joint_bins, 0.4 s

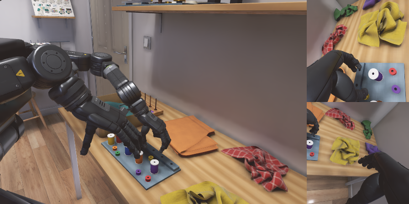R joints 119 80 -101 126 75 -73 48, 422 -328 270, 0 0 -100, 100 0 0, 96, tips 15 -12 123, 21 106 124, 4 106 125, -13 107 122, -28 104 102. L joints 86 7 -96 76 54 -59 58, 561 -89 104, -1 0 -100, -92 40 1, 48, tips 15 -15 124, 23 -78 125, 6 -78 125, -10 -40 66, -22 -39 59. Torso joints 270. Base. Camera 456 -741 559, 14 91 -38, 99 -14 3

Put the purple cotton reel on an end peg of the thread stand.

128 128 128 128 128 128 128 255 128 128 128 128 128 128 128 128 128 128 128 128 128 128 128 119 114 126 109 123 136 124 128 128 128 128 128 128 128 128 128 128 128 128 128 128 128 128 128 128 128 128
